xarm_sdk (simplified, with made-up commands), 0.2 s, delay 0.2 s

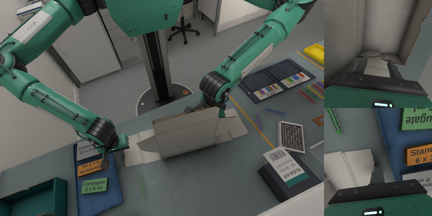R 592 -273 12, 0 -1 -100, 0 -100 1, 0. L 592 116 80, 2 1 -100, -100 -1 -2, 60. Base. Camera 898 -63 689, -58 1 -81, 22 97 -14
right.set_servo_cartesian([591.8, -272.6, 12.1, 179.4, -0.3, 0.2])
right.set_gripper_position(0)
left.set_servo_cartesian([592.3, 115.9, 80.5, -178.7, 0.4, -89.6])
left.set_gripper_position(462)
base.move(0.0, 0.0, 0.0)

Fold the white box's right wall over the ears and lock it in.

right.set_servo_cartesian([591.9, -266.4, 21.2, 180.1, -0.3, 0.1])
left.set_servo_cartesian([591.3, 115.3, 71.7, -179.2, 0.3, -89.6])
